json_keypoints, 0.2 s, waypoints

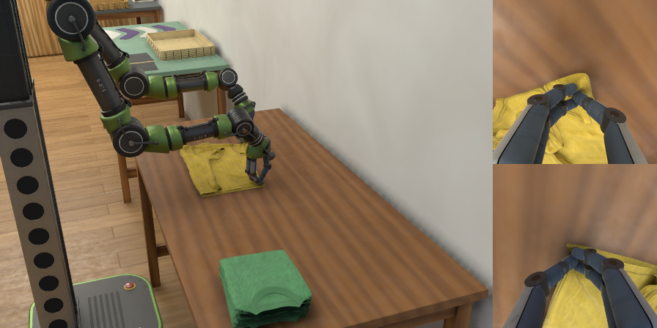R 605 -192 20, 1 0 -100, -94 -34 -1, 0, tips 0 -4 145, 12 4 147, -12 4 147. L 654 120 39, 0 0 -100, 62 -79 0, 0, tips 0 5 146, 12 -5 148, -12 -1 146. Base. Camera 62 -1770 876, 27 86 -43, 95 -31 -3
{"right": {"points": [604.0, -191.5, 140.3, 614.5, -188.3, 20.3, 595.7, -195.1, 20.2], "thumb": [0.0, -3.6, 145.3], "index": [11.5, 4.2, 146.6], "middle": [-11.5, 4.2, 146.9]}, "left": {"points": [654.4, 120.4, 158.9, 660.1, 112.4, 38.9, 647.7, 128.1, 38.9], "thumb": [0.0, 5.3, 145.9], "index": [11.5, -5.3, 148.4], "middle": [-11.5, -0.6, 145.6]}, "base": [0.0, 0.0, 0.000]}

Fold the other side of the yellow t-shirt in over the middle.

{"right": {"points": [603.8, -191.0, 143.4, 614.2, -187.8, 23.5, 595.4, -194.6, 23.3], "thumb": [0.0, 10.5, 138.3], "index": [11.5, -6.2, 141.8], "middle": [-11.5, -7.4, 141.3]}, "left": {"points": [652.1, 121.4, 172.0, 659.3, 113.6, 52.0, 647.2, 129.5, 51.9], "thumb": [0.0, -10.9, 137.8], "index": [11.5, 11.5, 140.6], "middle": [-11.5, 8.5, 140.9]}, "base": [-0.1, 0.0, 0.000]}
